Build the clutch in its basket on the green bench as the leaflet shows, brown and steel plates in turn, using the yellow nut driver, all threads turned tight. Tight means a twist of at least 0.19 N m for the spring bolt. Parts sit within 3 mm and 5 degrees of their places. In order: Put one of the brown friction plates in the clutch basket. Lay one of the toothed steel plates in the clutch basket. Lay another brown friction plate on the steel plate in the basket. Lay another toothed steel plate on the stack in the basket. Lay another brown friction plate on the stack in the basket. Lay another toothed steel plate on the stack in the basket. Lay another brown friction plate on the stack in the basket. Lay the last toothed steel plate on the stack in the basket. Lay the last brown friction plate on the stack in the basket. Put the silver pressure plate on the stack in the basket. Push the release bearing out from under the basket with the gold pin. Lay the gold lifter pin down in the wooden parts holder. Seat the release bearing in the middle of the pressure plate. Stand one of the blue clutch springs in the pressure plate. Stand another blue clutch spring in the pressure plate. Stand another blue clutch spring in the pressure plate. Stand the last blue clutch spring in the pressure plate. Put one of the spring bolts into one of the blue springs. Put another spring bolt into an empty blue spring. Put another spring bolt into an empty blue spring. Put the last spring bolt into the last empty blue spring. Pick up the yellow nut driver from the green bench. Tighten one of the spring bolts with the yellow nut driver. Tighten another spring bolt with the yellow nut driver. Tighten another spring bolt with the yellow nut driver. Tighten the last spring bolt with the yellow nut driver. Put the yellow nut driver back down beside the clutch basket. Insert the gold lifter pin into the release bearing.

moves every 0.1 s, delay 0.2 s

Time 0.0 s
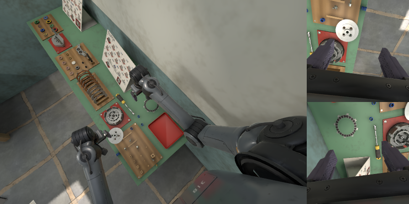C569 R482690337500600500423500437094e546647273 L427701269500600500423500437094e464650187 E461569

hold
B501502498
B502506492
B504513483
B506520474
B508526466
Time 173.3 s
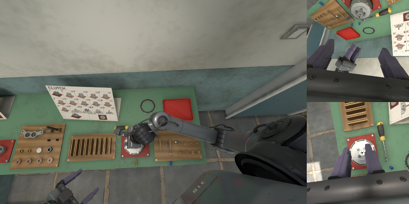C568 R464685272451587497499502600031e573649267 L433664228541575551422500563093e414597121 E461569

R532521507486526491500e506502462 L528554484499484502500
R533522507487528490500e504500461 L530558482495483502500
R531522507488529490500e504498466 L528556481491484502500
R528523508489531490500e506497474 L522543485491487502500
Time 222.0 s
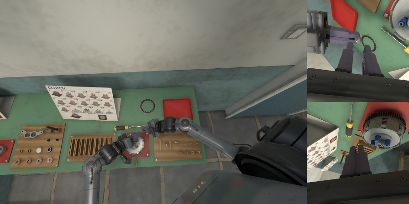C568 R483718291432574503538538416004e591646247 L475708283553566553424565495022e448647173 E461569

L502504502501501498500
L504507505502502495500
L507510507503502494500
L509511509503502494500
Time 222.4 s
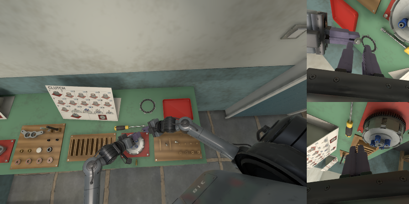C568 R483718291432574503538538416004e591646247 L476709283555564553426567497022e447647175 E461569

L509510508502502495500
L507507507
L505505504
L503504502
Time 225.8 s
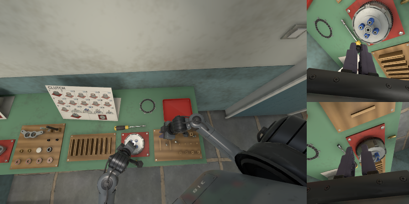C568 R512720282467594492483485403018e593643235 L465708266500594535443529423010e457647159 E461569

R511515492498531486500 L494520500485470496500
R509515493499531487500 L496523504486472493500
R507515492499531488500 L497525505489477493500
R505515493500530489500 L500526504492486495500
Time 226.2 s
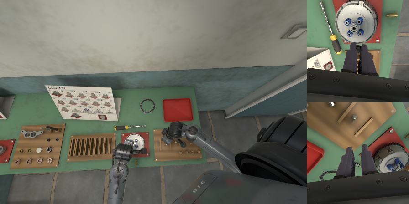C568 R517727278486599497438489422018e595642234 L462716265494599511486510402010e465650172 E461569

R503517494501523492500 L499523502496493498500
R501519497501512496500 L499517501
R501516499 L500511499
R500508499500501500500
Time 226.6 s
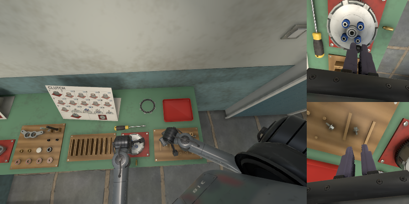C568 R519734275499600500412499452018e593643239 L461727267499600500505500400010e469650179 E461569

hold
hold
hold
hold
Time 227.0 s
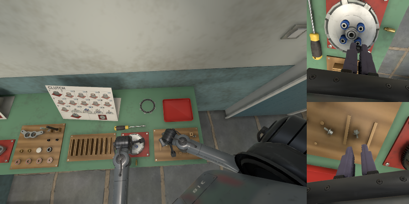C568 R519737275500600500411499453018e593644239 L461729266499600500505500400010e469650179 E461569

L500501501500500499500
L500503501
L500504500
L499505500
L499505500
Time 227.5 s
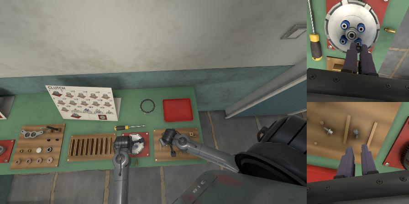C568 R519737275500600500412499453018e593644239 L461730267500600500505500400010e469650180 E461569

L500505500
L500505500
L500500500
hold
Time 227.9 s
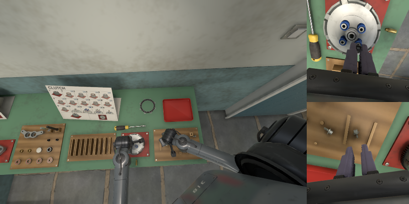C568 R519737275500600500412499453018e593644239 L461731267500600500505500400010e469650180 E461569

hold
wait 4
L500502500
L500503500
L500504500
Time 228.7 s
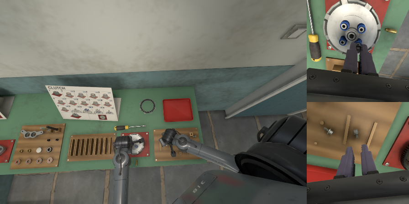C568 R519737275500600500412499453018e593644239 L461731267500600500505500400010e469650180 E461569

hold
hold
L499501500
L499503500
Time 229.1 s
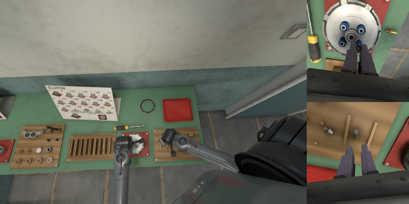C568 R519737275500600500412499453018e593644239 L461732267500600500505500400010e469650181 E461569

L499503500
L499503500
L499503500
L499504500
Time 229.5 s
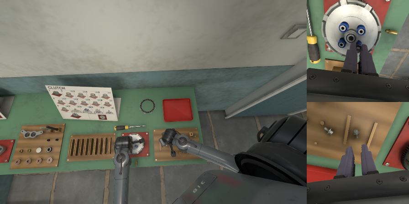C568 R519737275500600500412499453018e593644239 L461733267500600500505500400010e469650181 E461569

hold
L499503500
L500502499
hold
L500503499
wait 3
L501503498
L500503498
L499503499
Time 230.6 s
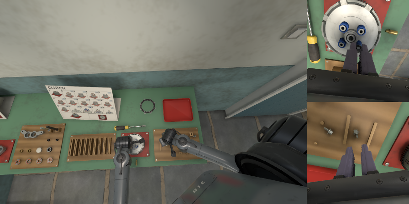C568 R519737275500600500412499453018e593644239 L461733267500600500505500400010e469650181 E461569

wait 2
L499504500
L499503500
L500503501
L501503500
hold
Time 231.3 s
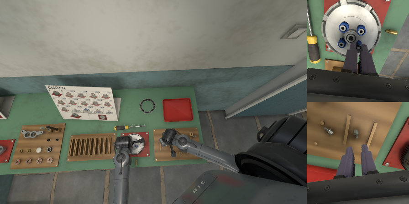C568 R519737275500600500412499453018e593644239 L461733267500600500505500400010e469650181 E461569

hold
L502502500
L502502499
L502503498500500500500
hold
L501503497
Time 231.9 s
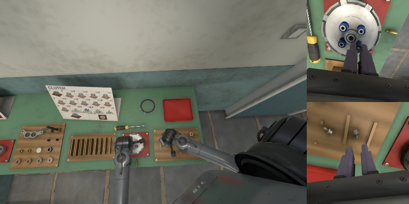C568 R519737275499600500412499453018e593644239 L461733267500600500506500400010e469650181 E461569

hold
L500504497
L500504496
L499504496
L498504497
hold
L497503498
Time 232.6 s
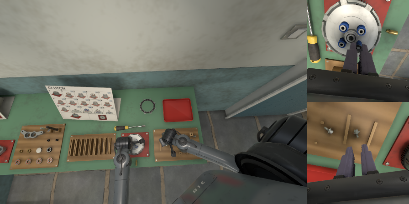C568 R519737275500600500412500453018e593644239 L461733266500600501505501400010e469650180 E461569

hold
L496504499
L496503500
L497503501
hold
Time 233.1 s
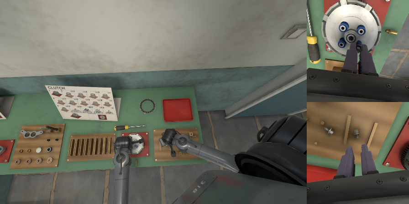C568 R519737275500600500412500453018e593644239 L461733267501600500505500400010e469650181 E461569

L497503502
L498502503
L499502503
L500502503
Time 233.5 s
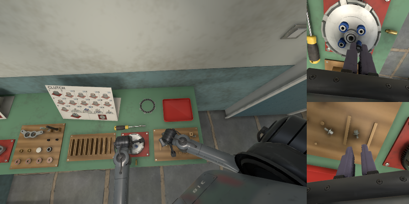C568 R519737275500600500412499453018e593644239 L461733267501600499505499400010e469650182 E461569

hold
L501502503
L503502503
hold
L503502501
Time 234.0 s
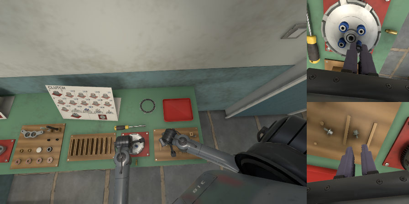C568 R519737275500600500412499453018e593644239 L461733267500600499506499400010e469650182 E461569

L504502501
L505502500
hold
L505503498
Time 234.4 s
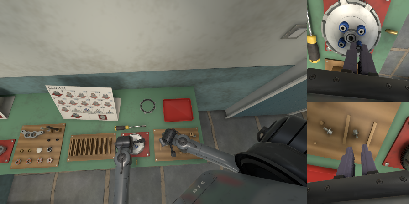C568 R519737275499600500412499453018e593644239 L461733267499600500506500400010e469650181 E461569

L505503497
hold
L504504496
L504504495
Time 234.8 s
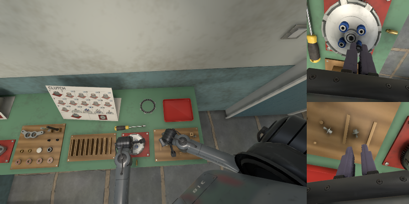C568 R519737275499600500412499453018e593644239 L461733266499600501506501400010e469650180 E461569

L503504494
L502504494
L501504493
L500505493
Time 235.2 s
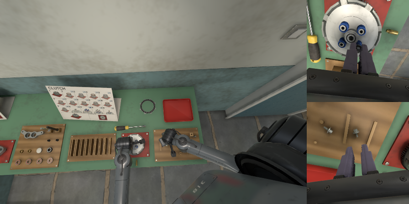C568 R519737275500600500412499453018e593644239 L461733266499600501506501400010e469650180 E461569

L499505493
L498505493
L497505493
L496504494
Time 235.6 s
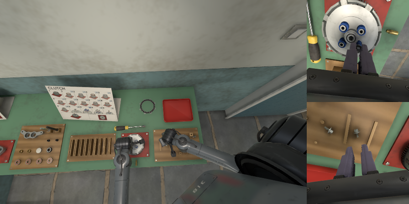C568 R519737275500600500412500453018e593644239 L461733266500600502505502400010e469650179 E461569

L495504494
L494505495
L493504496
L494504497
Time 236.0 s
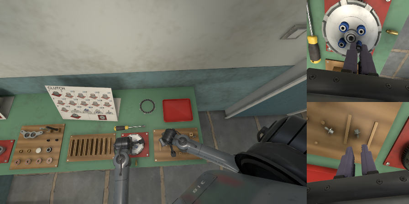C568 R519737275500600500412500453018e592644239 L461733266501600501505501400010e470650180 E461569

L495504497
L497504498
L498503498
L499503498
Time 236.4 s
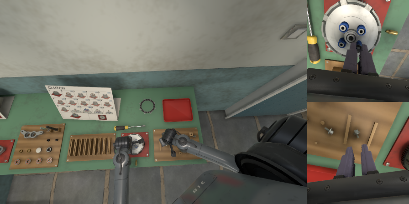C568 R519737275500600500412500453018e592644239 L461733267501600500505500400010e470650181 E461569

L500503498500499501500
L501503498
hold
L501503499
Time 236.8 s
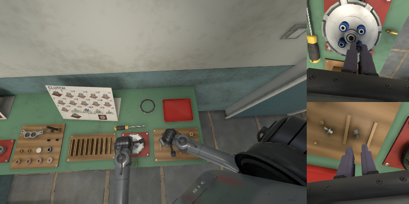C568 R519737275500600500412499453018e593644239 L461733267500600501506501400010e469650180 E461569

L502504499
hold
L502503500
L504503501
hold
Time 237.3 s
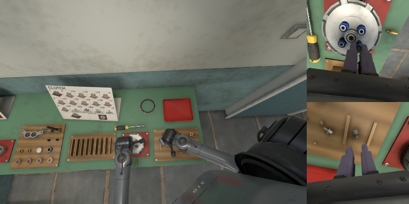C568 R519737275499600500412499453018e593644239 L461733267499600500506500400010e469650181 E461569

L506503502
L507503502
L508503503
L509503503
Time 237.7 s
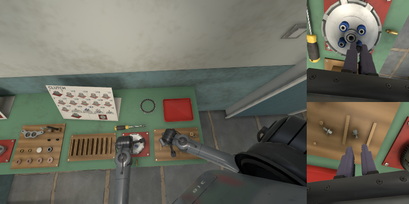C568 R518737275499600500412499453018e593644239 L461733267499600500507500400010e469650181 E461569

L510503503
L506502502
L504502501
L504502500500500498500
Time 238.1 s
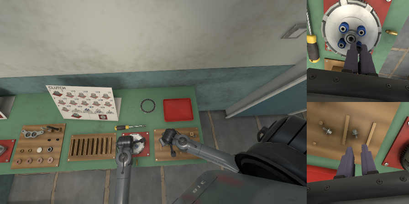C568 R519737275499600500412499453018e593644239 L462733267498600500507500400008e469650181 E461569

L503503500
hold
L503504500
L502504499
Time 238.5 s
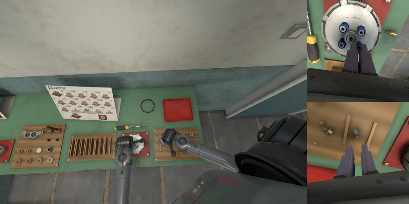C568 R519737275499600500412499453018e593644239 L462733267500600500507500400008e469650181 E461569

L502503499
hold
hold
L502503498
L501503498500499500500
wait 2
L501504498
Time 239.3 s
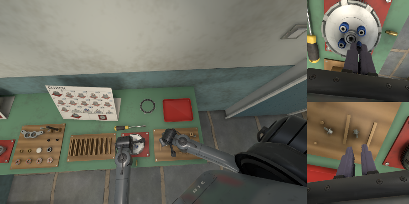C568 R519737275500600500412499453018e593644239 L462733267500600500508500400008e469650181 E461569

L502504497
hold
L503503497
L504504496
L504504495
L505504494
L506504493
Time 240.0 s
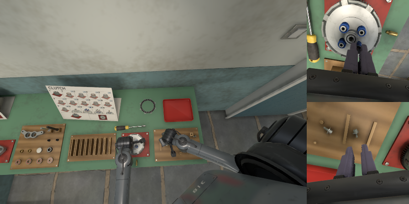C568 R519737275499600500412499453018e593644239 L462733267499600501508501400008e469650180 E461569

L506504492
L507505490
L506505491
L505505492
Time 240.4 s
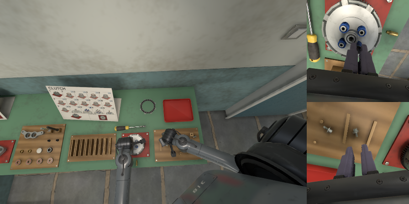C568 R519737276499600500412499453018e593644239 L462734266499600502508502400008e469650179 E461569

L504506494
L503506495
L502506497
L501505498
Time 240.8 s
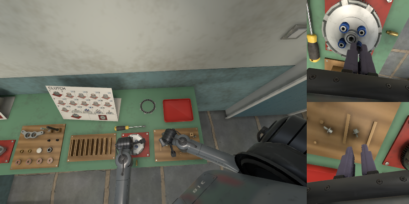C568 R519737275499600500412499453018e593644239 L462734266499600501508501400008e469650180 E461569

hold
L500504498
hold
L500503498
hold
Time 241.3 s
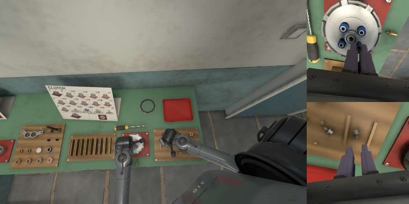C568 R519737275500600500412499453018e593644239 L462734267500600500508500400008e470650181 E461569

L500503497
L499503496
hold
L498504495
L497504494
L497504493
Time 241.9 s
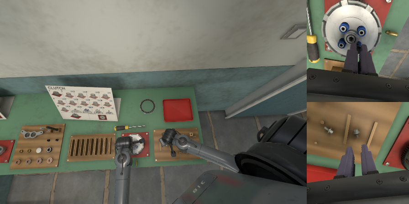C568 R519737275500600500412500453018e593644239 L462734266500600501508501400008e470650180 E461569

L495504492499500500500
L494504492
L493505491
L494505492
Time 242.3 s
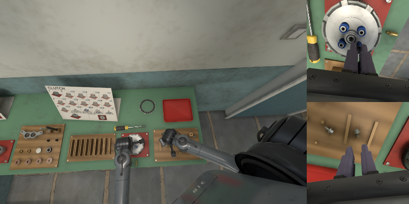C568 R519737276500600500412500453018e593644239 L462734266501600502507502400008e470650180 E461569

L496505493
L497505495
L499505496
L500504497
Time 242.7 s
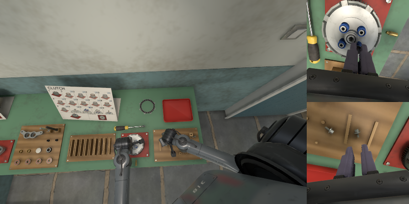C568 R519737275500600500412500453018e592644239 L461734266501600502507501400008e470650180 E461569

L501504498
hold
hold
L502504498
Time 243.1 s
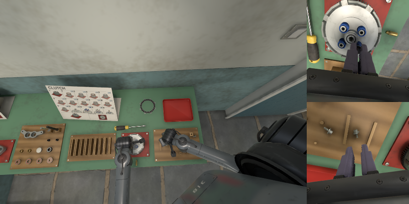C568 R519737275500600500412499453018e593644239 L462734267500600500508500400008e470650181 E461569

L501503499
L501503498
L500503498
L499504499
hold
L497503500
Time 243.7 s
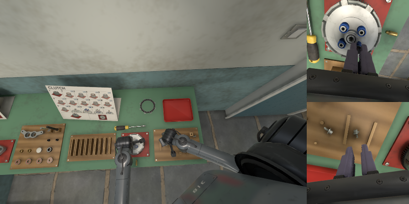C568 R519737275500600500412499453018e593644239 L462734267500600500508500400008e470650181 E461569

L496503500
L496503501
L494503502
L493502503
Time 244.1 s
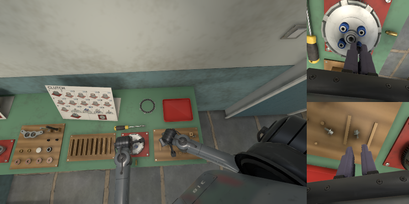C568 R519737275500600500412500453018e593644239 L462734267501600500507500400008e470650181 E461569

L492502504
L493502503
L495501503
L496501502
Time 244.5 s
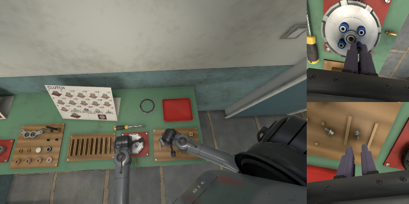C568 R519737275500600500412500453018e592644239 L461734267502600499507499400009e470650182 E461569

L497501501
L498501501
L498502500
L499502500
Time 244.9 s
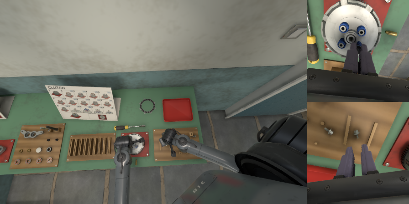C568 R519737275500600500412500453018e592644239 L461734267501600500507500400008e470650181 E461569

hold
L500503499
hold
L501503499
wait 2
